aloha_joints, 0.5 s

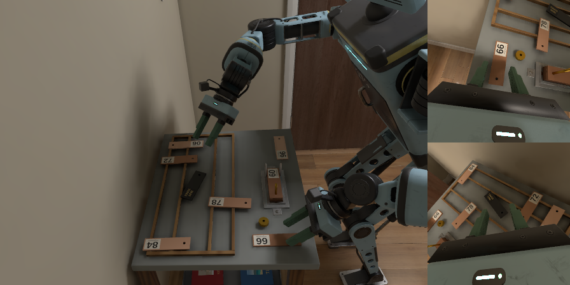R joints 116 8 -89 80 -124 51 43, 645 116 127, 56 49 -67, 64 -77 -2, 46. L joints 124 98 -116 134 -144 39 55, 449 411 39, 72 -7 -69, -10 -100 0, 46. Torso joints 360. Base. Camera 607 932 754, 1 -78 -62, -99 6 -9
[2.161, 1.715, -2.033, 2.339, -2.522, 0.682, 0.960, 0.42, 2.031, 0.136, -1.548, 1.394, -2.161, 0.883, 0.754, 0.42, 0.360, 0.000, 0.000, 0.000]

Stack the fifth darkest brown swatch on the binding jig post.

[2.132, 1.675, -2.093, 2.316, -2.665, 0.655, 1.087, 0.42, 2.031, 0.136, -1.548, 1.394, -2.161, 0.883, 0.754, 0.42, 0.360, 0.000, 0.000, 0.000]
